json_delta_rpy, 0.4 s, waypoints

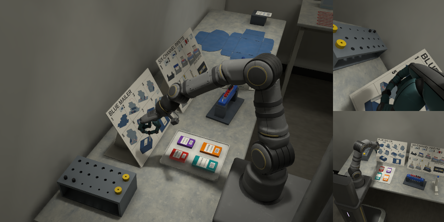R 503 -39 173, 2 0 -100, 94 35 2, 3, tips 15 27 90, 15 48 92, 5 38 53. Base. Camera 104 736 991, 30 -72 -63, -92 -40 2

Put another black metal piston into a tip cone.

{"arm": {"position": {"x": -54.2, "y": -108.7, "z": 2.5}, "rotation": {"roll": 0.1, "pitch": -0.1, "yaw": -6.4}, "grip": 0.00, "thumb": {"thumb_x": 0.0, "thumb_y": 2.1, "thumb_z": -1.1}, "index": {"index_x": 0.4, "index_y": -3.0, "index_z": -1.2}, "middle": {"middle_x": 0.0, "middle_y": 0.0, "middle_z": 2.0}}}
